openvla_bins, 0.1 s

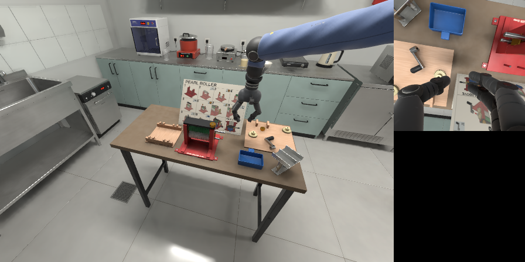R 261 -72 863, 0 77 64, -98 -13 15, 39, tips 0 -31 176, 15 30 178, -15 30 178. Base. Head 2 39. Camera 649, 0 -77 -63

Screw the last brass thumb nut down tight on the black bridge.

138 128 135 127 110 113 65 128 128 128 128 128 128 128 128 128 128 128 128 128 128
